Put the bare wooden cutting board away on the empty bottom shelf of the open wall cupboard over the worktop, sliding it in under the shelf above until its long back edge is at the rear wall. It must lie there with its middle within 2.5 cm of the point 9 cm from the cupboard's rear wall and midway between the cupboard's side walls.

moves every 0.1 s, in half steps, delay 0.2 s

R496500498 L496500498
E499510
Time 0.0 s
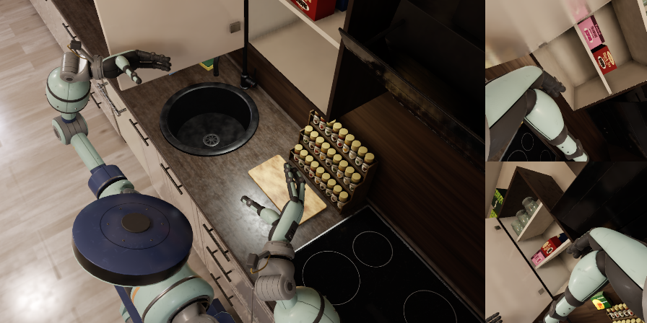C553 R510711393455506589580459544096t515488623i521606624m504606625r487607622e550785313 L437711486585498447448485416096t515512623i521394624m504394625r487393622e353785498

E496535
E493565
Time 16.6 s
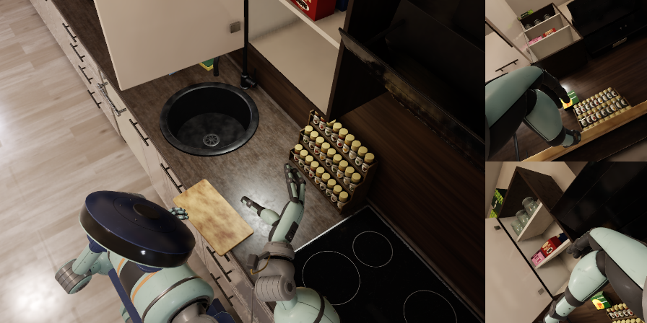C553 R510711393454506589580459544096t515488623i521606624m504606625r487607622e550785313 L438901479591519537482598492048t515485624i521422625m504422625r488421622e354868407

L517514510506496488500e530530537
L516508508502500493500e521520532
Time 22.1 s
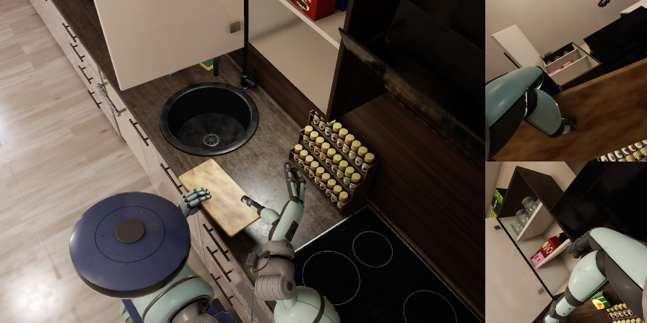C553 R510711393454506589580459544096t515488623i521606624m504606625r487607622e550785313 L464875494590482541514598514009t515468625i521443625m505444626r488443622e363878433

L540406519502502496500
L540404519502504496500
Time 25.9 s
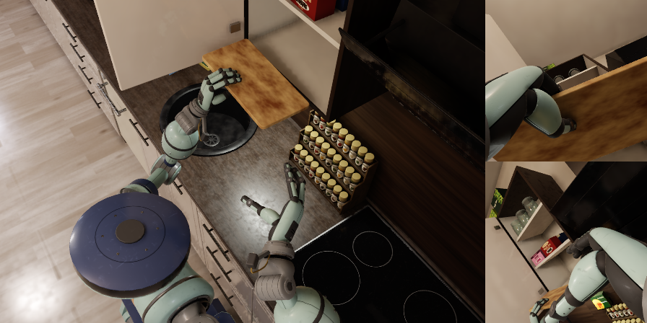C553 R510711393454506589580459544096t515488623i521606624m504606625r487607622e550785313 L494739506591473530523596516009t515468625i521443625m505444626r488443622e423850502

L555508535
L551506536
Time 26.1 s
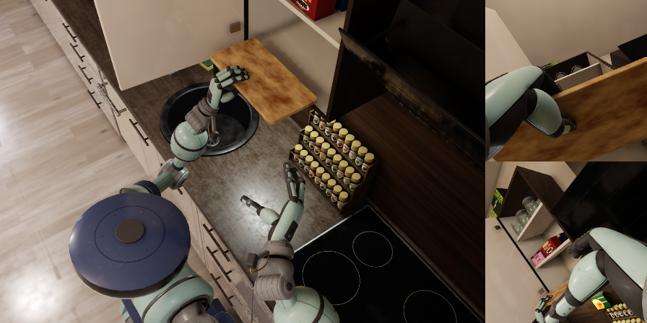C553 R510711393455506589580459544096t515488623i521606624m504606625r487607622e550785313 L502740511590470531527595514009t515468625i521443625m505444626r488443622e432852498

L550506534
L547508531
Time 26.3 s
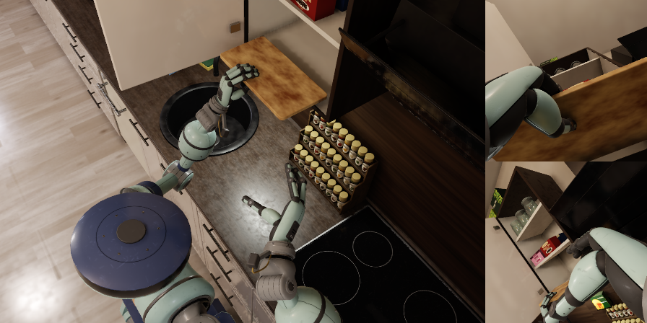C553 R511711393455506589580459544096t515488623i521606624m504606625r487607622e550785313 L507741514590470531528595513009t515468625i521443625m505444626r488443622e433852498

L535510523
L521514513
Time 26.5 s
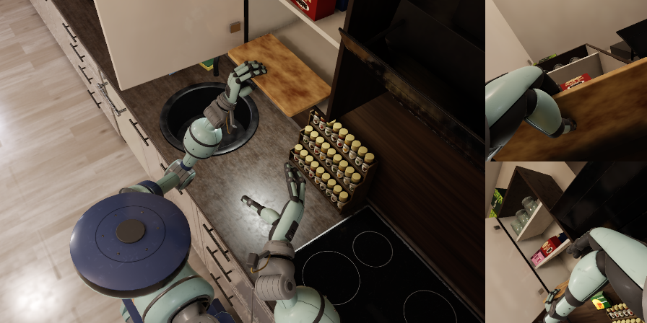C553 R510711393455506589580459544096t515488623i521606624m504606625r487607622e550785313 L513742518590469531528595513009t515468625i521443625m505444626r488443622e435850498

L510514508
L505510504
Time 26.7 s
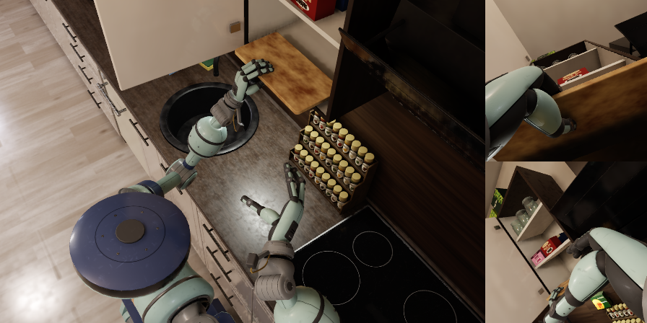C553 R510711393455506589580459544096t515488623i521606624m504606625r487607622e550785313 L519744521590469531528595513009t515468625i521443625m505444626r488443622e437850498

L501508502
L501506502
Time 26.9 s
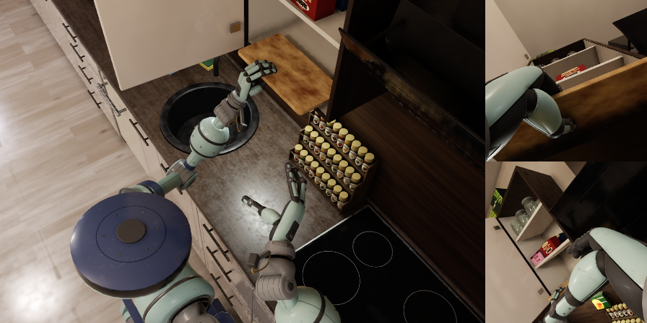C553 R510711393455506589580459544096t515488623i521606624m504606625r487607622e550785313 L520746522590470531528595513009t515468625i521443625m505444626r488443622e437850498

hold
L499496498t503477492m500507497r500504498
